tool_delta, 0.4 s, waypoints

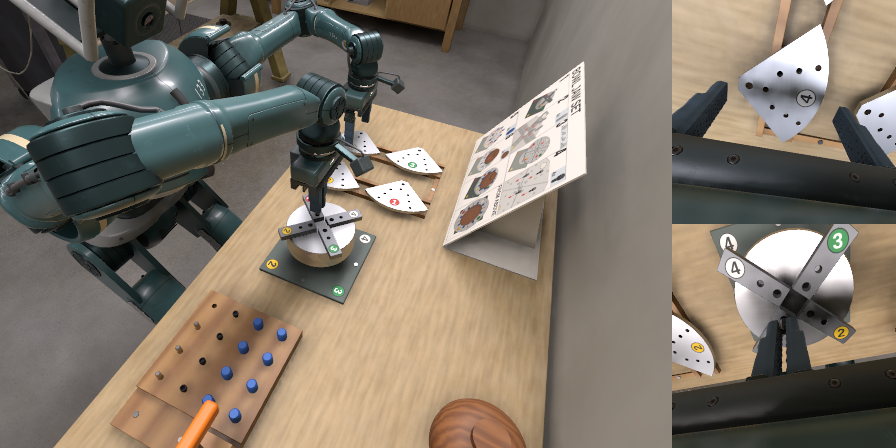R -10 491 489, 0 100 -1, -41 -1 -91, 6. L 83 559 832, 0 100 0, -40 1 -92, 110. Base. Camera 617, 4 75 67, 100 -5 0

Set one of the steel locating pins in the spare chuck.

R500500511500500500494 L500500500
